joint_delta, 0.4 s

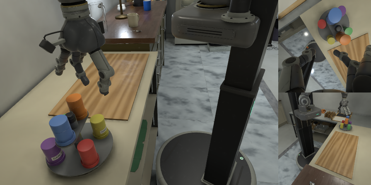R joints -65 30 11 105 -22 53 71, 206 513 263, 0 0 -100, 100 -8 0, 58, tips 0 -42 176, 30 125 157, 0 39 178, -30 124 158. Torso joints 909. Base. Camera -182 800 533, 52 -64 -56, -81 -58 -8

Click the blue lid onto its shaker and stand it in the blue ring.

done
